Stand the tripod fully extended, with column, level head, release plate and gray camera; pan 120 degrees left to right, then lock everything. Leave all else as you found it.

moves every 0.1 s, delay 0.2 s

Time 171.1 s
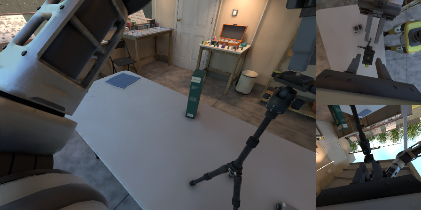C537 R566529294454500589411494454021e571596227 L560522306510598482411500455045e487492320

R521546485499502469500 L486494509
R521550488498501460500 L485497508
R521552490497499457500 L485499509
R520553490495496456540e509501463 L485500509e485499505
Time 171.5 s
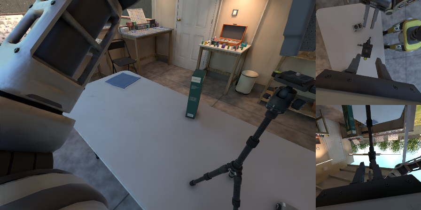C537 R574543287458513590412518456021e572600215 L555517309510598482411500455045e483491321

R521553490494493457540e509498465 L485501509500500501500e485499504
R521553491493490458540e509496465 L485502508
R521553491491488459535e510493467 L485503508
R520553491490486459500 L485503509
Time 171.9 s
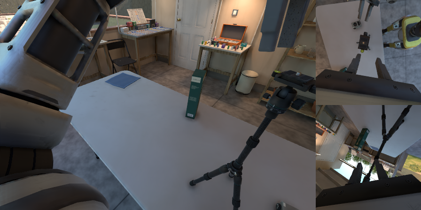C537 R583566282471542586442564450051e576601198 L549517313509598482411500455045e477491324

R520552492489483461500 L485503509
R520552492487481463500 L485503508
R520552492485479464500 L486504508
R519551492483477466500 L486504508
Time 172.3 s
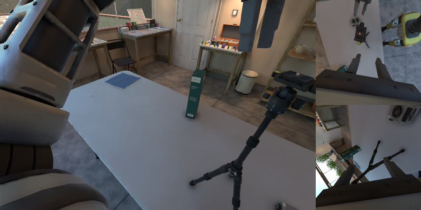C537 R591589279487566574499574433086e581597185 L542518316509598482411500455045e471492326

R520550492482476469500 L486503507
R519550493480475471500 L487503507
R518548494479473473500 L488503507
R517546495479474477500 L489503506
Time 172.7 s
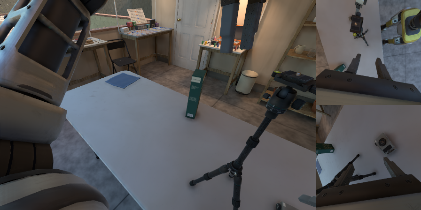C537 R600612275504585553554543428086e588591180 L536520319509598482411500455045e465494329

R514539498486483486500 L491502504500500499500
R509531502495493494500 L494501503
R505517502
R501506500500500500500
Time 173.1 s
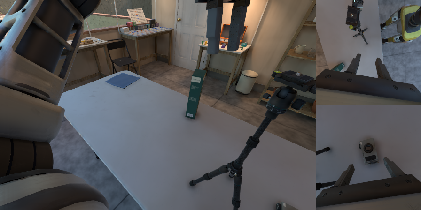C537 R607631274518593532584502446086e593588184 L531521322510598482411500455045e460496330

R500500500
hold
hold
hold
R502510505
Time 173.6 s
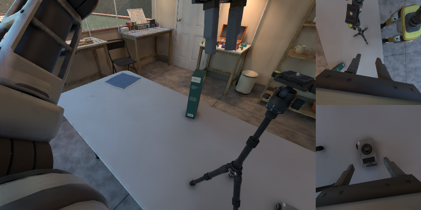C537 R609636274519593531585500448086e592589185 L531521322510598482411501455045e459496330

R505520510500501500500
R506524511
R505522509
R505520507
